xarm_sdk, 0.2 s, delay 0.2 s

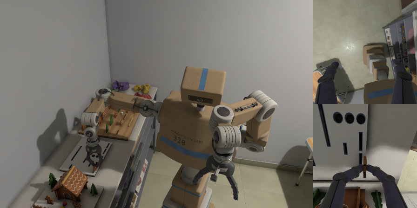R 265 -506 61, 7 5 -100, -28 96 3, 1, tips 0 -9 146, 0 9 146. L 399 187 400, 0 0 -100, 0 -100 0, 126, tips 0 75 146, 0 -74 147. Base. Camera 1021 246 1094, -77 -38 -51, -46 89 3
right.set_servo_cartesian([265.0, -506.1, 61.5, 178.2, 4.8, -164.1])
right.set_gripper_position(9)
right.move_thumb(0.0, -9.1, 145.6)
right.move_index(0.0, 8.8, 146.4)
left.set_servo_cartesian([398.7, 186.8, 400.1, -179.9, 0.1, 0.0])
left.set_gripper_position(850)
left.move_thumb(0.0, 74.6, 146.0)
left.move_index(0.0, -74.1, 146.5)
base.move(0.0, 0.0, 0.0)

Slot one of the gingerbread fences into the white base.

right.set_servo_cartesian([266.2, -512.4, 59.0, 178.5, 5.0, -164.1])
right.set_gripper_position(0)
right.move_thumb(0.0, 0.5, 140.5)
right.move_index(0.0, -6.9, 139.3)
left.set_servo_cartesian([398.6, 187.0, 400.1, -180.0, 0.1, 0.0])
